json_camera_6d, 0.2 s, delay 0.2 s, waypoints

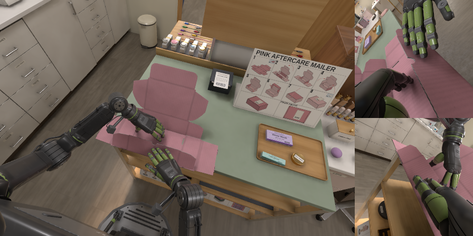R -61 232 709, -17 40 90, -51 -82 27, 30, tips 56 104 75, 27 143 97, 4 153 102, -13 146 97, -40 124 84. L -134 77 799, -2 47 88, -94 -31 14, 96, tips 15 12 123, 21 -107 124, 1 -110 124, -13 -107 121, -28 -104 102. Base. Camera 1580, 5 -55 -83
{"right": {"position": [-0.061, 0.232, 0.709], "rotation": [-0.842, 0.414, -0.346, -0.512, -0.816, 0.270], "gripper": 0.030, "thumb": [0.056, 0.104, 0.075], "index": [0.027, 0.143, 0.097], "middle": [0.004, 0.153, 0.102], "ring": [-0.013, 0.146, 0.097], "little": [-0.040, 0.124, 0.084]}, "left": {"position": [-0.134, 0.077, 0.799], "rotation": [-0.338, 0.827, -0.449, -0.941, -0.306, 0.145], "gripper": 0.096, "thumb": [0.015, 0.012, 0.123], "index": [0.021, -0.107, 0.124], "middle": [0.001, -0.110, 0.124], "ring": [-0.013, -0.107, 0.121], "little": [-0.028, -0.104, 0.102]}, "base": [0.000, 0.000, 0.000]}

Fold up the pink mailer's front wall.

{"right": {"position": [-0.044, 0.226, 0.726], "rotation": [-0.856, 0.409, -0.316, -0.503, -0.800, 0.328], "gripper": 0.029, "thumb": [0.057, 0.103, 0.074], "index": [0.027, 0.142, 0.098], "middle": [0.004, 0.153, 0.102], "ring": [-0.020, 0.146, 0.095], "little": [-0.040, 0.124, 0.085]}, "left": {"position": [-0.137, 0.086, 0.808], "rotation": [-0.338, 0.813, -0.474, -0.938, -0.332, 0.100], "gripper": 0.096, "thumb": [0.016, 0.013, 0.122], "index": [0.020, -0.105, 0.124], "middle": [0.006, -0.105, 0.127], "ring": [-0.013, -0.107, 0.121], "little": [-0.029, -0.105, 0.102]}, "base": [0.000, 0.001, 0.000]}
